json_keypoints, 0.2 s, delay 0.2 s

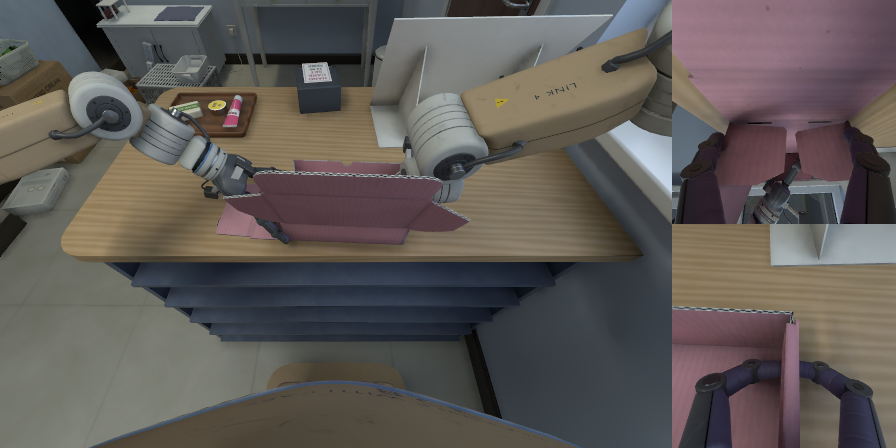R 496 -130 869, 62 -3 -79, -5 -100 0, 7, tips 0 -10 128, 0 14 130. L 444 100 887, 1 -68 -73, 100 1 1, 126, tips 0 78 144, 0 -77 145. Base. Head 0 54. Camera 99 1 1310, 58 0 -82, 0 -100 0
{"right": {"points": [422.4, -126.5, 962.9, 497.1, -116.3, 868.6, 495.9, -143.2, 868.6], "thumb": [0.0, -9.8, 127.8], "index": [0.0, 13.7, 130.3]}, "left": {"points": [442.1, 182.4, 974.1, 516.8, 101.4, 887.0, 370.7, 99.4, 886.1], "thumb": [0.0, 77.6, 144.3], "index": [0.0, -77.3, 145.1]}, "base": [0.0, 0.0, 0.000], "head": [-0.001, 0.951]}

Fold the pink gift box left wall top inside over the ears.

{"right": {"points": [419.1, -128.2, 949.5, 496.7, -121.6, 857.7, 495.9, -141.6, 857.7], "thumb": [0.0, -6.8, 126.8], "index": [0.0, 5.9, 126.1]}, "left": {"points": [441.5, 181.8, 974.3, 514.4, 100.5, 887.1, 371.2, 99.0, 886.3], "thumb": [0.0, 76.1, 144.9], "index": [0.0, -74.6, 146.3]}, "base": [0.0, -0.2, 0.000]}
